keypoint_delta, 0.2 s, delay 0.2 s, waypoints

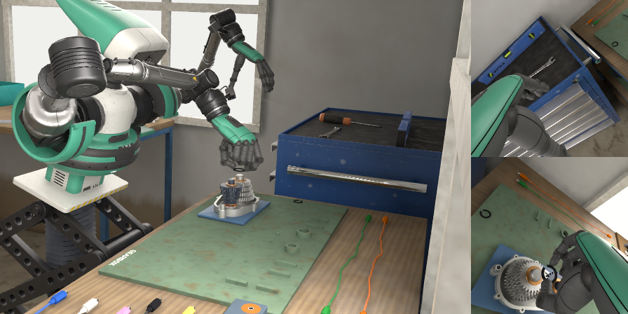R 24 317 1201, -1 100 1, 86 1 -50, 13, tips 17 27 107, 17 66 108, 7 44 68, -10 41 60, -21 40 54. L 49 156 1608, 0 100 0, -92 0 39, 96, tips 15 12 123, 21 -106 124, 4 -106 125, -13 -107 122, -28 -104 102. Base. Camera 422, 1 23 97, 100 -5 0

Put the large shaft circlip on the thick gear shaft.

R511503525485498463477497467t500503499i500496498m500500501r500500499l500500500 L500500500 B500500500
